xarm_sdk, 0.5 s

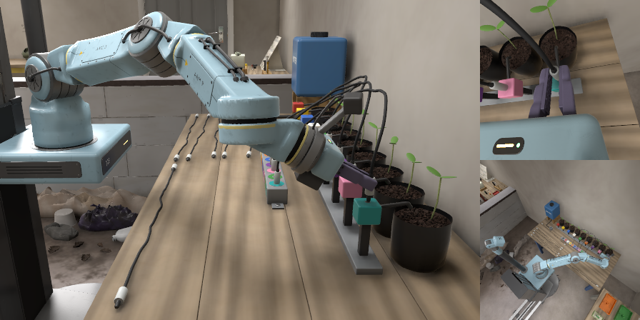R 710 -512 136, 88 0 -47, -1 -100 0, 11. Base. Camera 529 -1087 359, 0 95 -31, 100 0 -1
arm.set_servo_cartesian([709.8, -512.2, 136.4, -179.8, -61.7, -0.5])
arm.set_gripper_position(133)
base.move(0.0, 0.0, 0.0)

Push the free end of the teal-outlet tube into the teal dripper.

arm.set_servo_cartesian([709.5, -511.5, 115.4, -179.9, -61.7, -0.4])
arm.set_gripper_position(6)
